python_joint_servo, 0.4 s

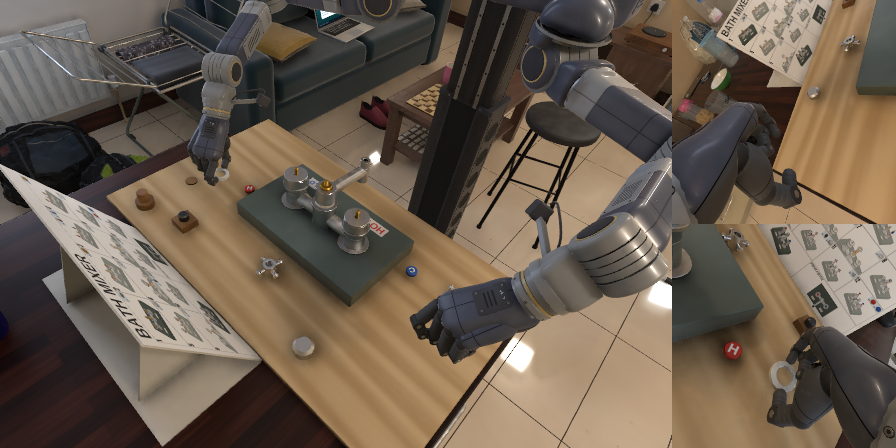R joints 65 80 -105 88 86 -38 -8, 537 -271 42, 0 1 -100, 86 51 0, 22, tips 16 21 107, 17 72 108, 6 44 68, -10 40 60, -21 40 54. L joints 58 89 -83 59 112 -69 -48, 595 361 188, 0 0 -100, -71 70 0, 29, tips 16 -17 107, 16 -77 107, 6 -43 74, -10 -40 66, -21 -39 59. Torso joints 651. Base. Camera 938 414 713, -53 -43 -73, -68 72 7
right.servo_j([1.127, 1.403, -1.835, 1.528, 1.502, -0.655, -0.144])
right.gripper.move(0.022)
right.move_thumb(0.016, 0.021, 0.107)
right.move_index(0.017, 0.072, 0.108)
right.move_middle(0.006, 0.044, 0.068)
right.move_ring(-0.010, 0.040, 0.060)
right.move_little(-0.021, 0.040, 0.054)
left.servo_j([1.011, 1.556, -1.440, 1.029, 1.952, -1.211, -0.832])
left.gripper.move(0.029)
left.move_thumb(0.016, -0.017, 0.107)
left.move_index(0.016, -0.077, 0.107)
left.move_middle(0.006, -0.043, 0.074)
left.move_ring(-0.010, -0.040, 0.066)
left.move_little(-0.021, -0.039, 0.059)
torso.move(0.651)
base.move(0.000, 0.000, 0.000)

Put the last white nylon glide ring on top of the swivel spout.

right.servo_j([1.095, 1.559, -1.698, 1.651, 1.633, -0.797, -0.137])
right.gripper.move(0.018)
right.move_thumb(0.016, 0.024, 0.106)
right.move_index(0.017, 0.070, 0.107)
right.move_ring(-0.010, 0.041, 0.060)
left.servo_j([1.010, 1.558, -1.439, 1.026, 1.953, -1.214, -0.832])
left.gripper.move(0.028)
left.move_thumb(0.016, -0.017, 0.106)
left.move_ring(-0.010, -0.040, 0.065)
torso.move(0.649)
